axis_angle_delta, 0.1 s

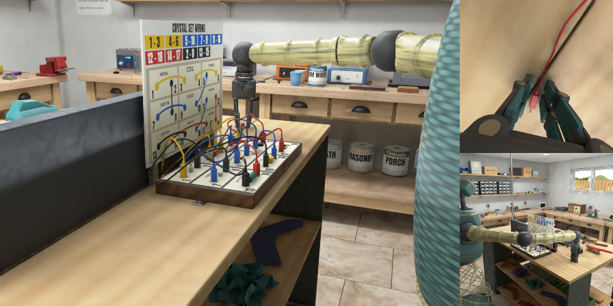R 922 -565 899, 0 0 -100, 85 53 0, 24. Base. Camera 52 684 1219, 57 -77 -27, -80 -60 2

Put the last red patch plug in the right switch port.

position: 0.0 0.0 0.0; rotation: 0.10 0.07 -0.99 0.5; gripper: 0.0
base: 0.0 0.0 0.0
